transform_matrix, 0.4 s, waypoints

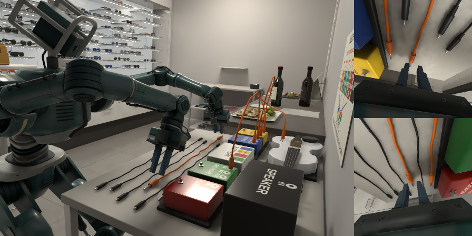R 475 -84 867, -9 -49 -87, 98 -19 0, 21. L 568 458 865, 9 49 -87, -98 17 0, 21. Base. Camera 734 -720 1179, -30 93 -22, 95 32 4
right matrix: 0.166 0.982 -0.095 0.475 0.850 -0.191 -0.491 -0.084 -0.500 0.001 -0.866 0.867; gripper: 0.021
left matrix: -0.150 -0.985 0.089 0.568 -0.854 0.174 0.491 0.458 -0.499 -0.002 -0.867 0.865; gripper: 0.021
base: 0.000 0.000 0.000

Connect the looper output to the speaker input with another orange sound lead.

right matrix: 0.159 0.983 -0.090 0.470 0.851 -0.183 -0.492 -0.086 -0.500 0.001 -0.866 0.833
left matrix: -0.161 -0.982 0.097 0.572 -0.852 0.188 0.489 0.453 -0.498 -0.004 -0.867 0.833
